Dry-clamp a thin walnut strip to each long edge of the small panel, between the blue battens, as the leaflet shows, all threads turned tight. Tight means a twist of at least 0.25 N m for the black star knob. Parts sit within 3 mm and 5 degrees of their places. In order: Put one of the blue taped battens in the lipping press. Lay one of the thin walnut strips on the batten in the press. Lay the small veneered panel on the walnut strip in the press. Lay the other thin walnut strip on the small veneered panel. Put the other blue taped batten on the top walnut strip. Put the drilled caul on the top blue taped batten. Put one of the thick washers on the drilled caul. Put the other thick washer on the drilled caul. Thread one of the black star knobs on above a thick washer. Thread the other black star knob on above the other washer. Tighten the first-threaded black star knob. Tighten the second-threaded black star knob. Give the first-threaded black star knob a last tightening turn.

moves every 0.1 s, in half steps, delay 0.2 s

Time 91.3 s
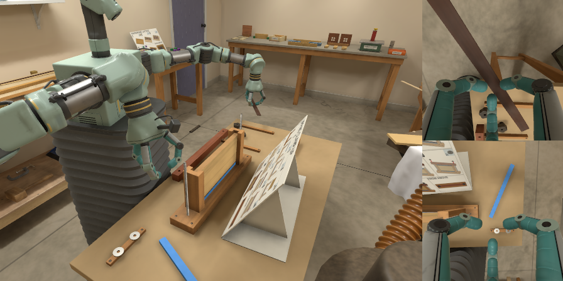C529 R469594378525595482415513449040t500472632i524514633m476514633e401554345 L557641600500600500600500505023t500523633i515490632m486490632e487569600

L476458472506502486500
L460450454510504478500
L448454440512504470500
L436462422512506464500
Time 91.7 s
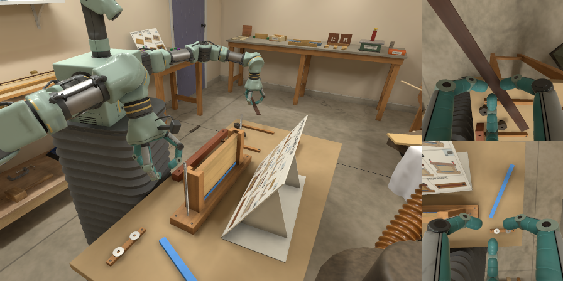C529 R469595378525595482415513449040t500472632i524514633m476514633e401554345 L555638597504600502600496504023t500523633i515490632m486490632e485568603

L426466406512508458500
L418470392508510464500
L412474384504512474500
L410476380500514488500
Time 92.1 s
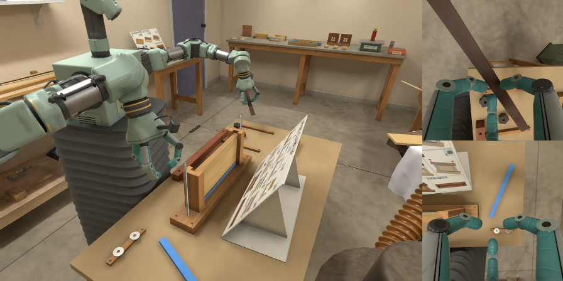C529 R469594378525595482415513449040t500472632i524514633m476514633e401554345 L546632586523597509597477500023t500523633i515490632m486490632e472566613

L408476378498514498500
L408478378496516502500
L408478380494516504500e532486476
L408478380494516506500e542480468
